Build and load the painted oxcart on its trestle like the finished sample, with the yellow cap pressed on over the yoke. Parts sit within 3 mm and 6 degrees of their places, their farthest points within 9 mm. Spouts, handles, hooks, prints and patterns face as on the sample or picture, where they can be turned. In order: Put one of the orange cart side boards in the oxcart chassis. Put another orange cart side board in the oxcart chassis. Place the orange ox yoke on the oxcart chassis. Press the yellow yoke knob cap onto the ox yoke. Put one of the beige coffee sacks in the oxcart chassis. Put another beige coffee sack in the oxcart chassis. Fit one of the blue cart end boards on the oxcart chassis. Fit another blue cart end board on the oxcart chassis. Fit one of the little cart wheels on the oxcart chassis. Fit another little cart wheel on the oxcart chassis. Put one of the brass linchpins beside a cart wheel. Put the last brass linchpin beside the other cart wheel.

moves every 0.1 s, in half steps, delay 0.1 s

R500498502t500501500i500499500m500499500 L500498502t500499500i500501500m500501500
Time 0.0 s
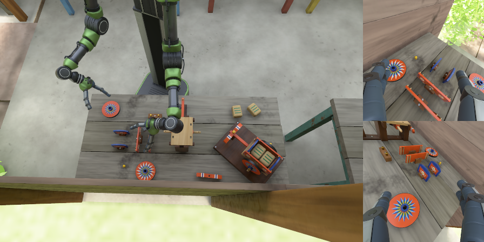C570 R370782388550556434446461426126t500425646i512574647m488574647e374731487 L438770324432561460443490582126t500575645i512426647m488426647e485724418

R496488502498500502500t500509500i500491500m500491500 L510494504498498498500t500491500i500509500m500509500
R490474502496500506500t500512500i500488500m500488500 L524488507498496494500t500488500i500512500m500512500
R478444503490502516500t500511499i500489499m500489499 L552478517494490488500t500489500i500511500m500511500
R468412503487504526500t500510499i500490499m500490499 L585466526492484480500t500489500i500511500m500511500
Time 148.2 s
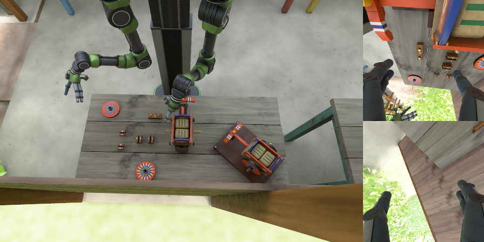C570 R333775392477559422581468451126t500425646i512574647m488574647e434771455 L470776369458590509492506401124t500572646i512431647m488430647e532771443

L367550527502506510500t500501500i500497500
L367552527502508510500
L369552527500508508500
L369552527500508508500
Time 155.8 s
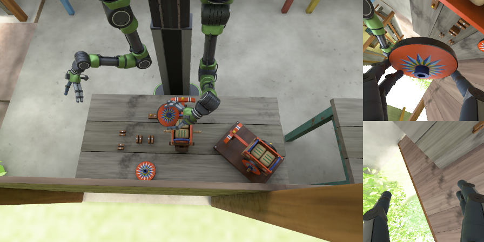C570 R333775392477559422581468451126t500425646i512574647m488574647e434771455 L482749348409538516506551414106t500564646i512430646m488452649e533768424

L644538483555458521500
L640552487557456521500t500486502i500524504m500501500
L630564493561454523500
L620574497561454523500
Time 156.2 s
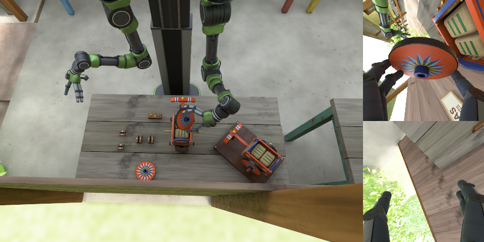C570 R333775392477559422581468451126t500425646i512574647m488574647e434771455 L505755344403523503516575436106t500564646i512430646m488452649e539769427

L606584501561454523500
L592590504561454521500
L578598504563452520500t500487502i500523504m500499500
L566602502563452520500
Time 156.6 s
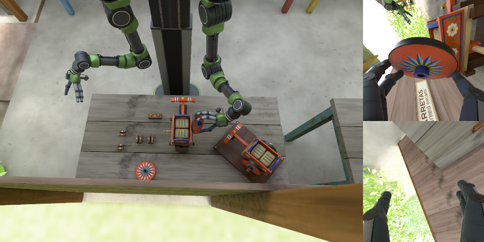C570 R333775392477559422581468451126t500425646i512574647m488574647e434771455 L522768343402513484517594469106t500564646i512431646m488452648e541770433

L554608503563452520500
L542612499561452521500t500488502m500498500
L530616499561452521500
L520610498556454519500
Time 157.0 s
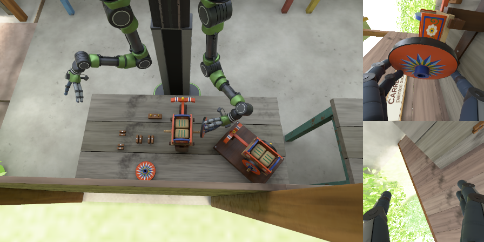C570 R333775392477559422581468451126t500425646i512574647m488574647e434771455 L531786343408510462508599507107t500565646i512431646m488451649e540771438

L502586498544464515500t500486502i500523504m500501500
L486558500530476509500
L482530500
L488512502
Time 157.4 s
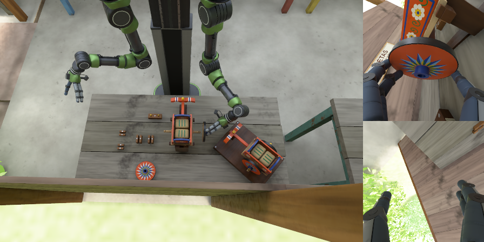C570 R333775392477559422581468451126t500425646i512574647m488574647e434771455 L531799342416514448496595531107t500565645i512431646m488451649e538771441

hold
hold
Lt500488502m500499500
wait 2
L496502502i500521504
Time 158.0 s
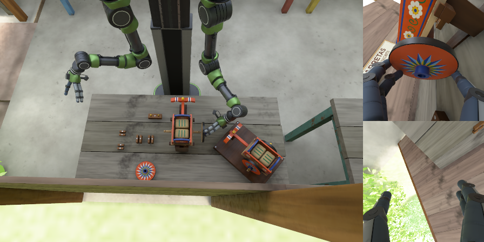C570 R333775392477559422581468451126t500425646i512574647m488574647e434771455 L530800342416514447496595532107t500565645i512431646m488451649e538771442

L492504504
L490506504500498500500i500522504
L488504504
L486502502
